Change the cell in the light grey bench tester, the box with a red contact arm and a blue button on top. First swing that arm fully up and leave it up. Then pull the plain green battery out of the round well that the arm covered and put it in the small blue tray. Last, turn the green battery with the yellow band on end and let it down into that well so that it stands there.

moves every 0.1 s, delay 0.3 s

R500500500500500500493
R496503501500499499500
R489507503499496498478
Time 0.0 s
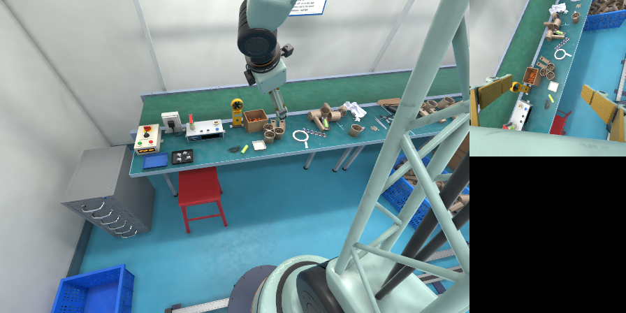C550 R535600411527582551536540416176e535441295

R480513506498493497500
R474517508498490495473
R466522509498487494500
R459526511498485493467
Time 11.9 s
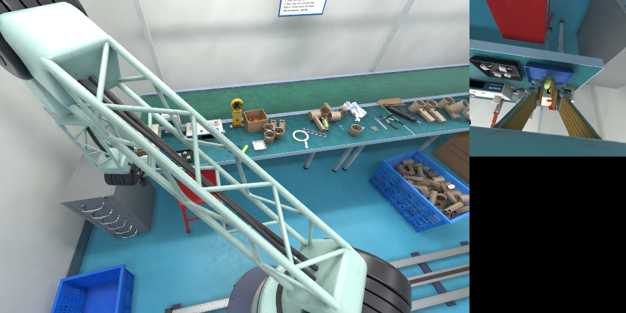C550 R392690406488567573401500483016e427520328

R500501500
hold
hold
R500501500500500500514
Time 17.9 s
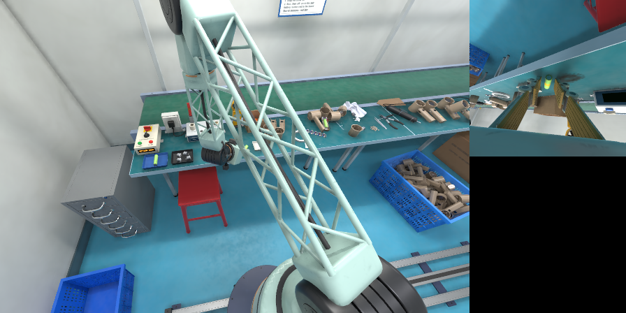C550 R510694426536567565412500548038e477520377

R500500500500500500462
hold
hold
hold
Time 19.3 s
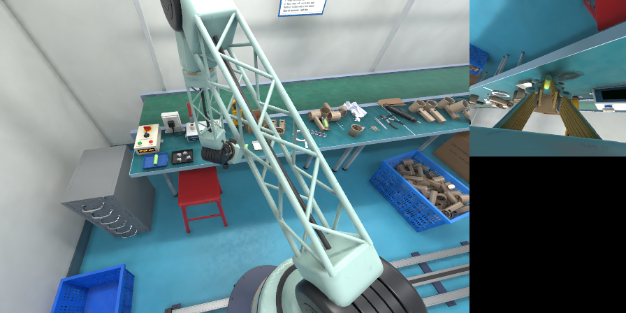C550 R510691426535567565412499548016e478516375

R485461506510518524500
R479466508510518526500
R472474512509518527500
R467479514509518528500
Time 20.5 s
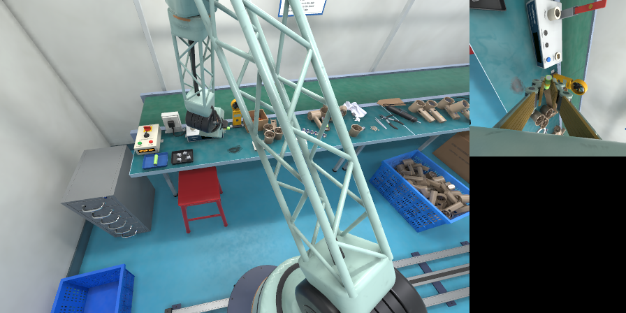C550 R479660439512572568524431568016e485486354

R458494518500520531500
R456494519500520531500
R454494519499519530500
R455496520499517528500
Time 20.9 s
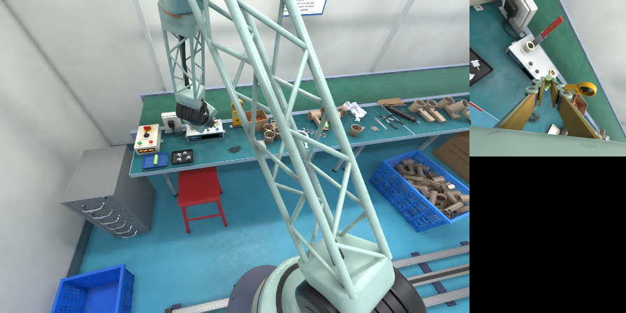C550 R464658445504573568565447554016e483486353

R463505519498514523500
R473513517498511517500
R484517513499507511500
R493515508499502506500
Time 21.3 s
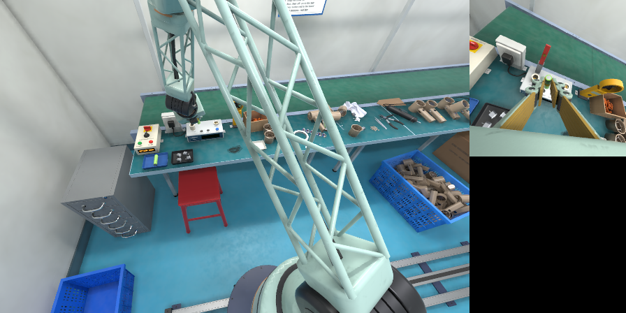C550 R445656453494574567594482529016e480488353

R499509504
hold
R501500499500500500500
hold
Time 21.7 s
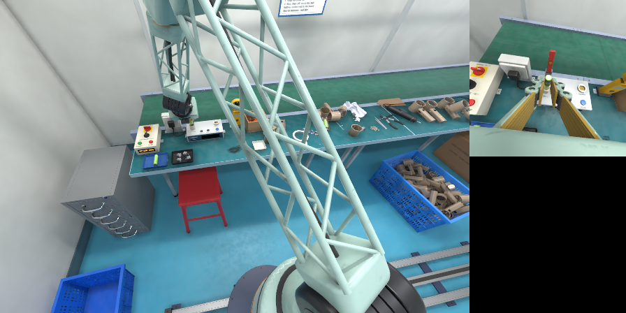C550 R437663459489574566599500517016e477495358

R500501500
hold
hold
hold
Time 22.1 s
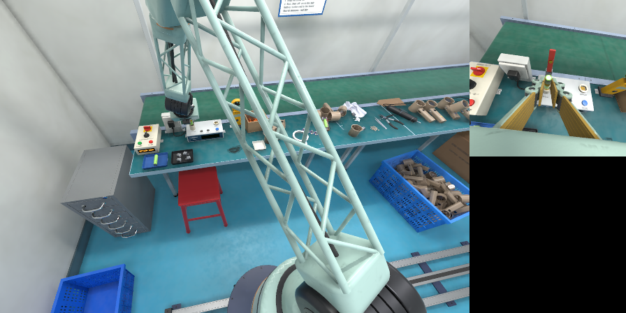C550 R437663459488574566598500517016e477495358

R500502501
R500504501
R500505501
R500505500
R500505500
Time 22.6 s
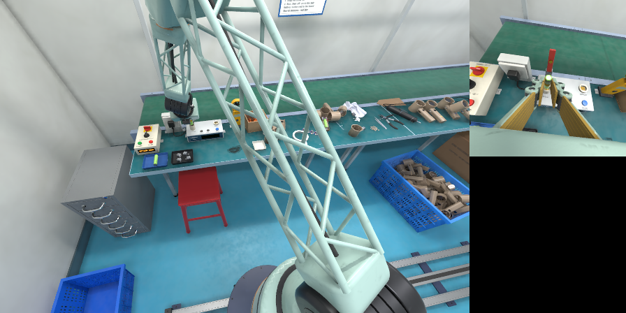C550 R437663459488574566598500517016e477496358

R500506500
R500505500
R500505500
R500505499
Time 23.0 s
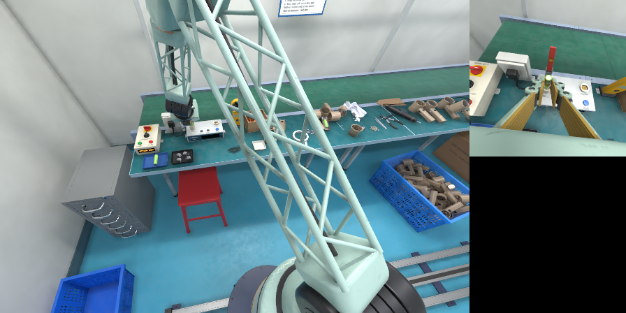C550 R437666459488574566599500517016e477497359

R500505500
R500505500
R500505500
R500506500
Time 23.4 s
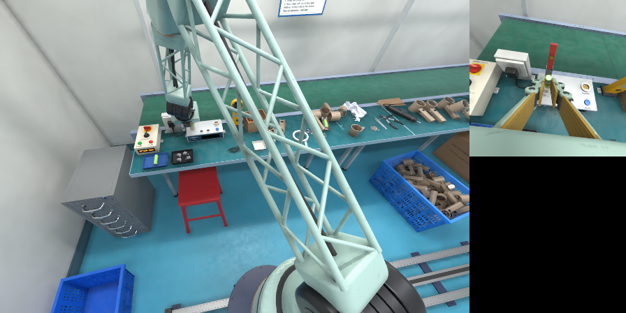C550 R437668459488574566598500517016e476499360

R500506500
R500505500
R500505500
R500505500
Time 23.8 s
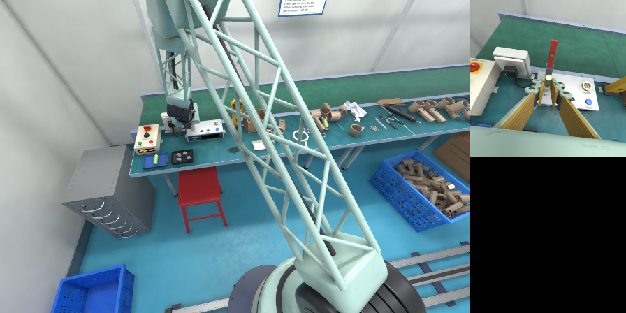C550 R437670459488574566598500517016e475501361

R500504500
hold
hold
R500501500500500500523
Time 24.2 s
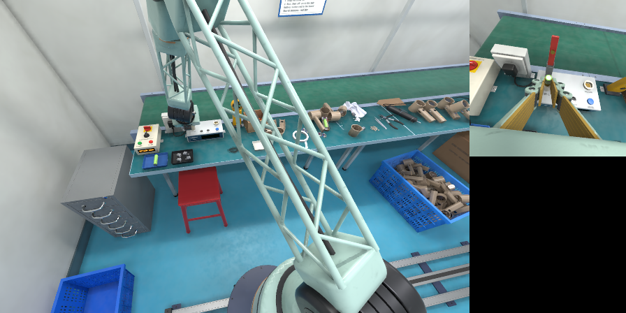C550 R437673459488574566598500517016e474503363

hold
hold
hold
hold
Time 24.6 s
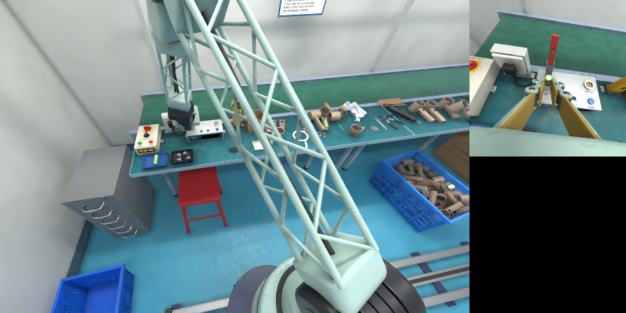C550 R437673459488574566599500517016e474503363

hold
R501496497
R501491492
R502482485500500500508
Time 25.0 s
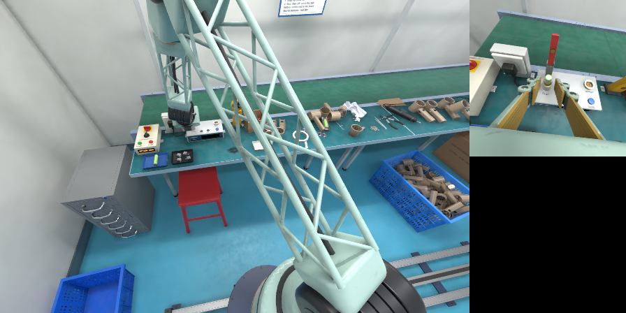C550 R437673459488574566599500517040e474503363

R504475478
R506468471500500500528
R506464467
R505465468499500499527
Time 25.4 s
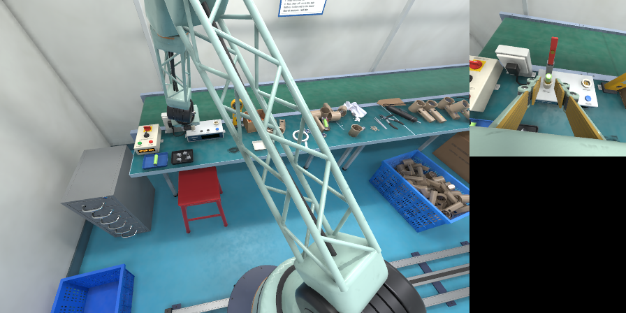C550 R438666453488574566598500517048e476496357

R505468471
R504475477499501499512
R503482484
R502490491
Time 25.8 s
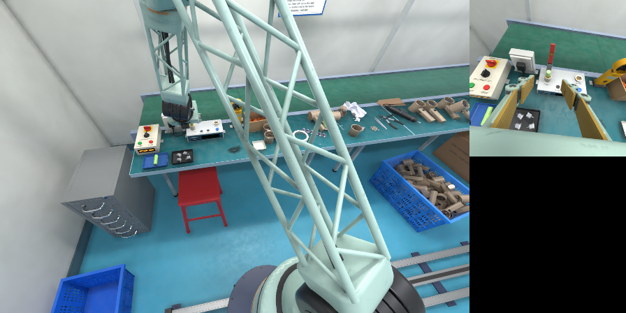C550 R440651440487574567598500518084e480482345

hold
hold
R500501500
hold
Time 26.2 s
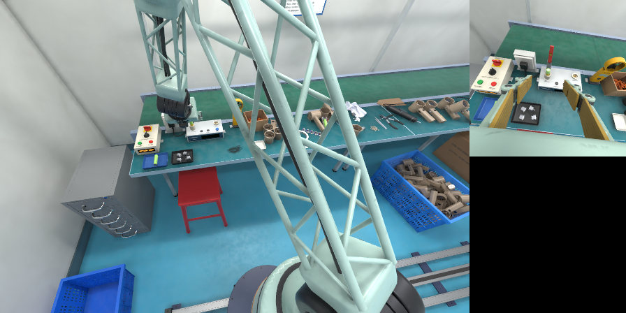C550 R441646435488574567598500517089e481477340

hold
hold
hold
hold
